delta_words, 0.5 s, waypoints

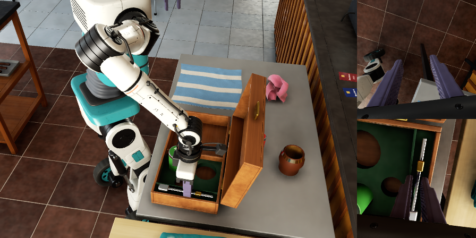R 34 905 630, 0 100 1, -21 1 -98, 15. L -25 794 1608, 0 100 0, 95 0 31, 50. Base. Camera 973, 0 69 72, 100 0 0

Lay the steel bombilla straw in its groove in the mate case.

R right 5 up 43 near 6 tipaway 0 open 1 L right 0 tipaway 0 B500500500
